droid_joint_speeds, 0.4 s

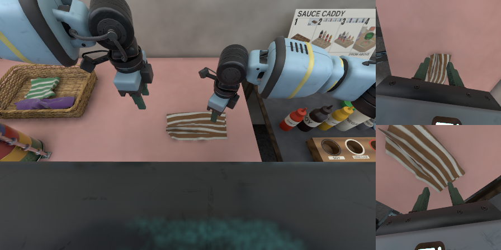R joints 102 30 -92 105 81 -85 18, 453 -106 910, 1 0 -100, 84 -54 1, 46. L joints 123 36 -100 112 -83 84 -17, 438 133 1012, 1 0 -100, 100 -4 1, 43. Torso joints 455. Base. Head 0 60. Camera 151 0 1354, 50 0 -87, 0 -100 0

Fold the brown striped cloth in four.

[-0.05, -0.12, 0.02, -0.10, -0.02, -0.01, 0.63, 0.61, 0.13, 0.26, 0.09, 0.09, 0.15, 0.16, -0.23, 0.64, -0.001, 0.000, 0.000, 0.000, 0.00, 0.00]
